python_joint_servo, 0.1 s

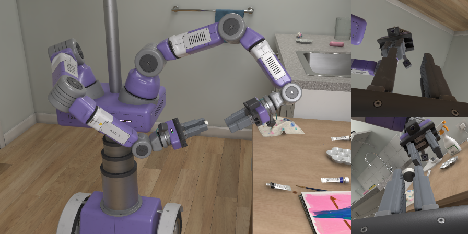R joints -18 102 32 86 -94 -55 -150, 204 394 147, -32 90 29, 77 43 -47, 16. L joints 93 42 24 80 13 95 -139, 198 490 152, 27 -85 -46, 92 37 -14, 35. Torso joints 195. Camera 1357 522 667, -90 -17 -39, -19 98 0
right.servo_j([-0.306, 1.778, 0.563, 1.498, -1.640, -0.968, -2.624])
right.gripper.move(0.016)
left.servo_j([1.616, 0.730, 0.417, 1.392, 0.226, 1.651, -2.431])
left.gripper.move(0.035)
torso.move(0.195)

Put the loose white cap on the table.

right.gripper.move(0.000)
left.servo_j([1.675, 0.726, 0.422, 1.498, 0.293, 1.700, -2.433])
